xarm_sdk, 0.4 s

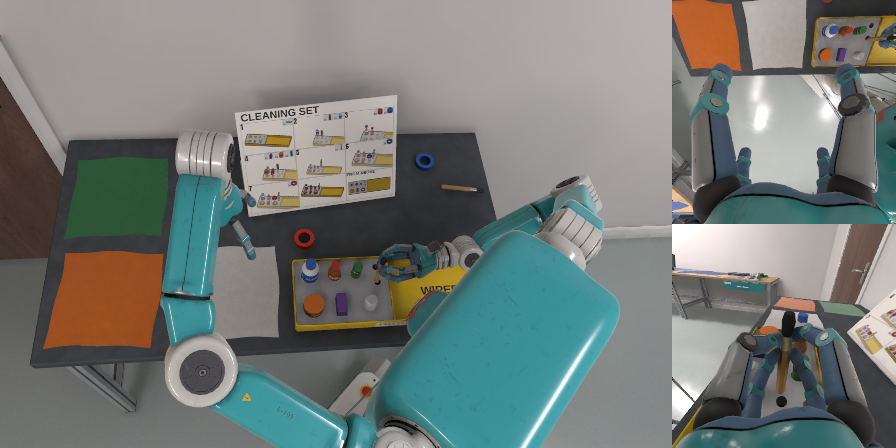R 302 -130 940, 60 80 0, 60 -46 -65, 13, tips 0 -11 123, 19 0 123, 0 16 123, -14 0 123. L 491 174 1302, 0 0 -100, 0 -100 0, 126, tips 0 73 123, 73 0 123, 0 -73 123, -73 0 123. Base. Camera 87 436 2167, 27 -41 -87, -75 -66 8
right.set_servo_cartesian([302.5, -130.5, 940.0, -90.1, -49.2, -37.0])
right.set_gripper_position(89)
right.move_thumb(0.0, -10.5, 122.6)
right.move_index(19.0, 0.0, 122.9)
right.move_middle(0.0, 16.1, 122.7)
right.move_ring(-13.8, 0.0, 123.0)
left.set_servo_cartesian([490.6, 174.2, 1301.6, 180.0, 0.1, 0.0])
left.set_gripper_position(850)
left.move_thumb(0.0, 72.7, 123.1)
left.move_index(72.8, 0.0, 123.1)
left.move_middle(0.0, -72.8, 123.1)
left.move_ring(-72.8, 0.0, 123.1)
base.move(0.0, 0.0, 0.0)

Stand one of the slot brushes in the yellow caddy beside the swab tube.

right.set_servo_cartesian([302.9, -130.5, 937.0, -90.2, -49.3, -37.0])
right.set_gripper_position(0)
right.move_thumb(0.0, 5.2, 113.1)
right.move_index(-3.0, 4.0, 109.9)
right.move_middle(-1.0, -10.0, 106.7)
right.move_ring(9.2, 4.0, 108.5)
left.set_servo_cartesian([490.8, 174.2, 1301.6, 180.0, 0.0, 0.0])
